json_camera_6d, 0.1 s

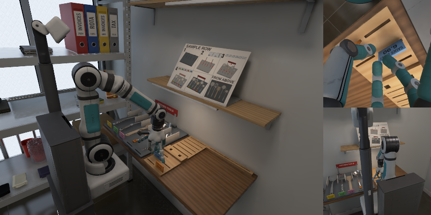R -39 256 1055, -9 92 39, 75 -20 64, 18, tips 0 -17 146, 113 -37 129, 10 13 146, -10 14 147, -113 -37 129. Base. Camera 748, 6 -91 -41
{"arm": {"position": [-0.039, 0.256, 1.055], "rotation": [-0.661, -0.350, 0.664, 0.745, -0.201, 0.636], "gripper": 0.018, "thumb": [0.000, -0.017, 0.146], "index": [0.113, -0.037, 0.129], "middle": [0.010, 0.013, 0.146], "ring": [-0.010, 0.014, 0.147], "little": [-0.113, -0.037, 0.129]}, "base": [0.000, 0.000, 0.000]}

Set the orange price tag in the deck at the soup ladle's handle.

{"arm": {"position": [-0.020, 0.283, 1.023], "rotation": [-0.661, -0.343, 0.667, 0.745, -0.191, 0.640], "gripper": 0.019, "thumb": [0.000, -0.018, 0.147], "index": [0.113, -0.036, 0.129], "middle": [0.010, 0.014, 0.147], "ring": [-0.010, 0.014, 0.147], "little": [-0.112, -0.037, 0.129]}, "base": [0.000, 0.000, 0.000]}
